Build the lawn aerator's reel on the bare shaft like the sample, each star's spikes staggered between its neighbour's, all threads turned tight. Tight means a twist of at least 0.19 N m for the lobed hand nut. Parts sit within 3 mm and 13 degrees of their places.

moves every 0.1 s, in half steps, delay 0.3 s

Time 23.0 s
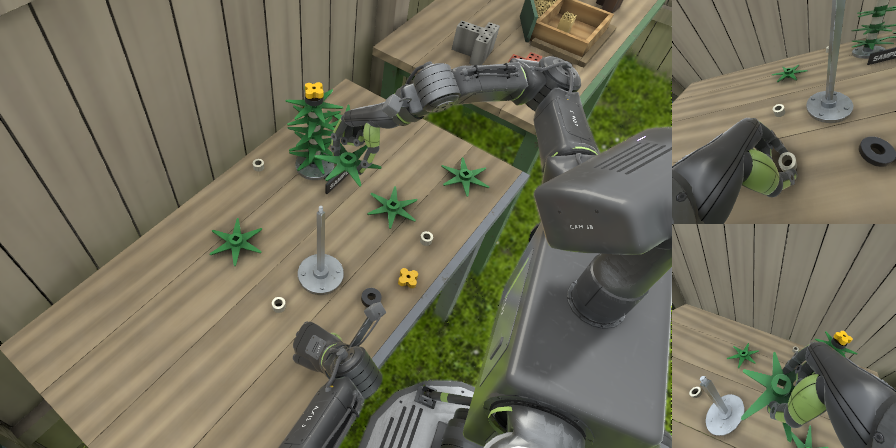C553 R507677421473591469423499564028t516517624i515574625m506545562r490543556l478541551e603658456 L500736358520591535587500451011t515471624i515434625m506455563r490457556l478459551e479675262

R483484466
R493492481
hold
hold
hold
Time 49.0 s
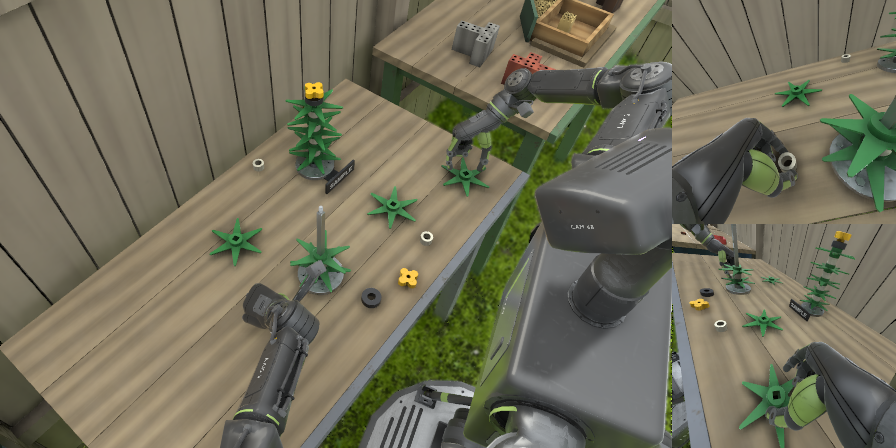C553 R585730471498591460400500504039t515510624i515583625m506544574r490540566l479539559e648648440 L475736378519592535587500452011t515472624i515435625m507457572r490460564l479461558e476671276

Lm500500498
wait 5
L499490497
L499482497
L500470500e496476502
L502460501e495468504
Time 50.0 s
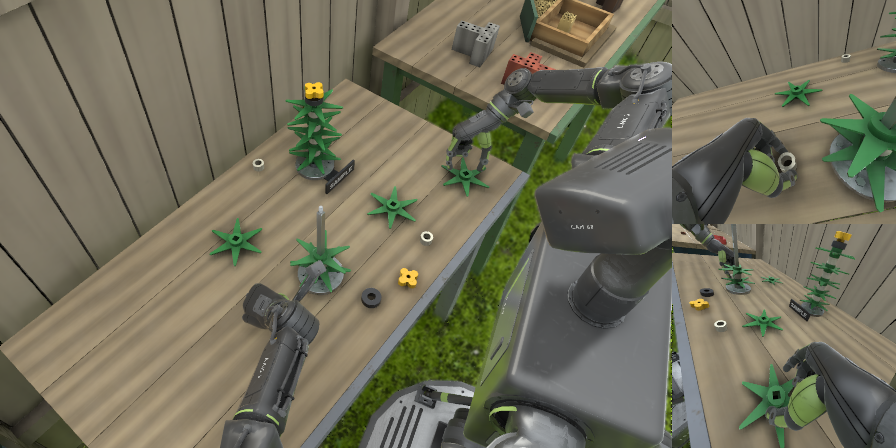C553 R585730471498591460400500504039t515510624i515583625m506544574r490540566l479539559e648648440 L475736378519592535587500452011t515472624i515434625m507457568r490459561l479460555e476671276

L505442503
L510430506
L519416514
L528410519e496446521
L530404523e500440528
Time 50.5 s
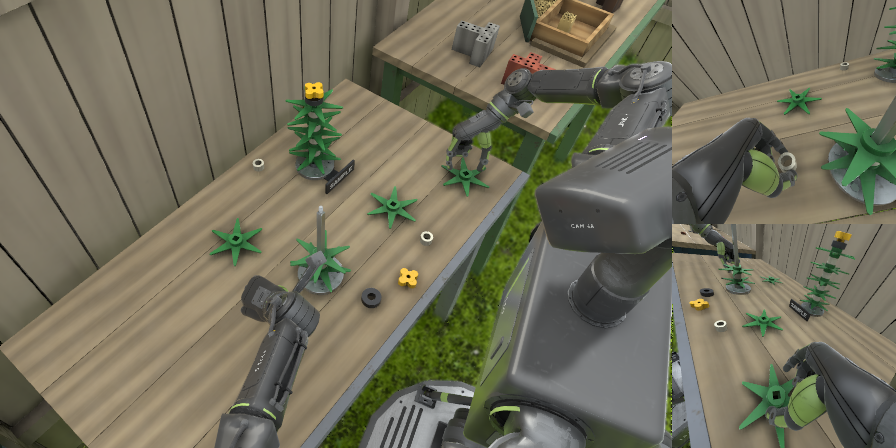C553 R585730471498591460400500504039t515510624i515583625m506544574r490540566l479539559e648648440 L475727378519592535587500452011t515472624i515434625m507457568r490459561l479460555e476664276

Re498500503 L530404523e503442525
L530404523e505442526
L530408520t501495499r499499499e508446526
L530402520e509446527
L528412519500498500500e511450528
